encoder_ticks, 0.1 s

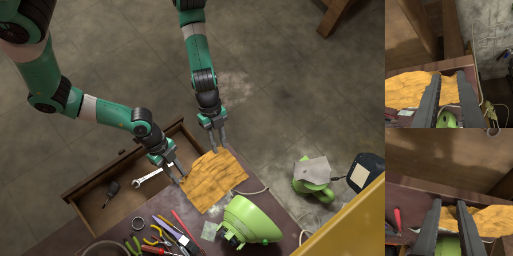R joints -46 -12 83 -27 -44 48, 260 -39 519, 56 13 -82, -23 97 0, 22. L joints -24 -20 89 -14 -36 23, 259 121 518, 56 -10 -82, 17 99 0, 22. Torso joints 294. Base. Camera 513 -270 1663, -28 29 -91, 61 79 6
1523,1906,2997,1741,1551,2594,22,1774,1819,3065,1893,1636,2307,22,294,0,0,2048

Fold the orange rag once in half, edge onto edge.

1522,1893,3048,1763,1516,2569,22,1774,1805,3114,1906,1599,2293,22,294,0,0,2048
